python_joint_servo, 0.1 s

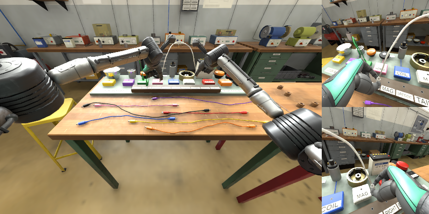R joints 85 24 -46 60 24 -65 74, 809 -217 969, 44 28 -86, 75 -64 17, 1, tips 14 35 124, 16 57 125, 7 45 63, -10 43 57, -22 41 51. L joints 111 13 -93 62 58 -67 102, 746 7 972, 29 -38 -88, -81 -59 -1, 1, tips 14 -34 124, 16 -56 126, 6 -44 65, -10 -42 58, -22 -41 53. Torso joints 170. Base. Head 0 27. Camera 190 0 1221, 77 0 -64, 0 -100 0
right.servo_j([1.477, 0.413, -0.810, 1.052, 0.427, -1.137, 1.283])
right.gripper.move(0.001)
right.move_thumb(0.014, 0.035, 0.124)
right.move_index(0.016, 0.057, 0.125)
right.move_middle(0.007, 0.045, 0.063)
right.move_ring(-0.010, 0.043, 0.057)
right.move_little(-0.022, 0.041, 0.051)
left.servo_j([1.930, 0.230, -1.622, 1.090, 1.017, -1.161, 1.783])
left.gripper.move(0.001)
left.move_thumb(0.014, -0.034, 0.124)
left.move_index(0.016, -0.056, 0.126)
left.move_middle(0.006, -0.044, 0.065)
left.move_ring(-0.010, -0.042, 0.058)
left.move_little(-0.022, -0.041, 0.053)
torso.move(0.170)
base.move(0.000, 0.000, 0.000)
head.move(0.001, 0.471)

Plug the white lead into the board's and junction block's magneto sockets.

right.servo_j([1.479, 0.331, -0.774, 0.933, 0.380, -1.061, 1.429])
right.gripper.move(0.000)
right.move_thumb(0.015, 0.043, 0.121)
right.move_index(0.017, 0.049, 0.122)
right.move_ring(-0.011, 0.043, 0.056)
left.servo_j([1.874, 0.229, -1.602, 1.085, 0.941, -1.043, 1.917])
left.gripper.move(0.000)
left.move_thumb(0.015, -0.045, 0.121)
left.move_index(0.017, -0.047, 0.123)
left.move_middle(0.006, -0.045, 0.063)
left.move_ring(-0.010, -0.043, 0.056)
left.move_little(-0.022, -0.042, 0.051)
